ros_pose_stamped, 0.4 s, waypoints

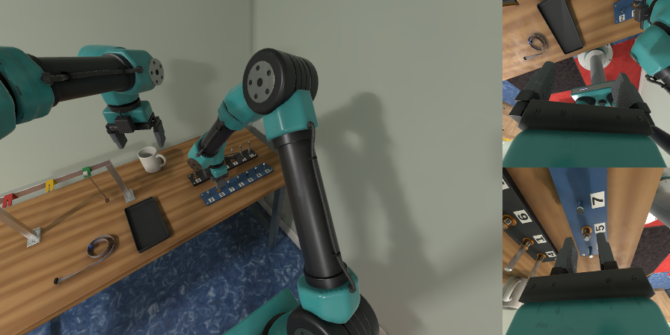R 596 -232 65, -1 0 -100, -100 -5 1, 34. L 587 -34 355, 0 0 -100, -46 -89 0, 94. Camera 39 -43 704, 61 -38 -70, -53 -85 0
right_pose: {position: {x: 0.5963, y: -0.2317, z: 0.0649}, orientation: {x: 0.725, y: -0.688, z: -0.001, w: 0.002}}
right_gripper: {position: 0.0341}
left_pose: {position: {x: 0.5874, y: -0.0344, z: 0.3548}, orientation: {x: 0.971, y: -0.238, z: 0.000, w: 0.000}}
left_gripper: {position: 0.0940}

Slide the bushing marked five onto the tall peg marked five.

right_pose: {position: {x: 0.5956, y: -0.2287, z: 0.0304}, orientation: {x: 0.725, y: -0.688, z: -0.002, w: 0.003}}
left_pose: {position: {x: 0.5875, y: -0.0344, z: 0.3547}, orientation: {x: 0.971, y: -0.238, z: 0.000, w: 0.000}}
